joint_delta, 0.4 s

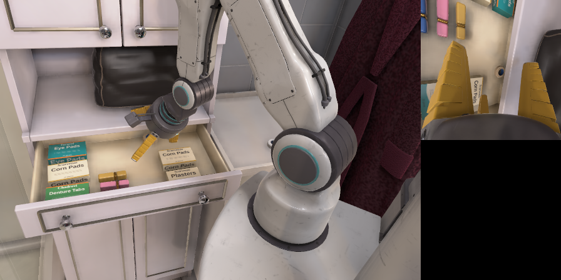R joints 15 36 144 -35 94, 447 -100 880, 56 -14 -82, 77 -27 57, 101. Torso joints 491. Camera 64 442 1395, 29 -74 -61, -89 -44 11

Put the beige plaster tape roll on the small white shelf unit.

R461632506197569500
